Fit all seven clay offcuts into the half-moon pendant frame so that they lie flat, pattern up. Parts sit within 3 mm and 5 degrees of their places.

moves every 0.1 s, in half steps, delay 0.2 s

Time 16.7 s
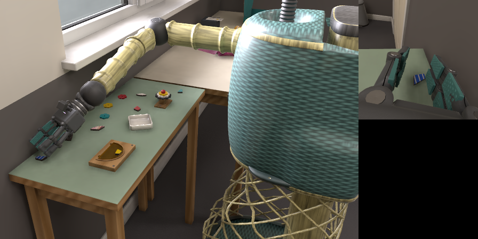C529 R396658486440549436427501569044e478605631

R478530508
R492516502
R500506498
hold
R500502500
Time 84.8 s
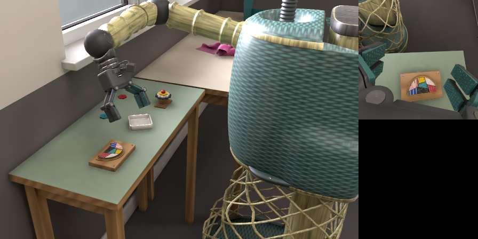C529 R466632495543584466437501422112e479582629

done
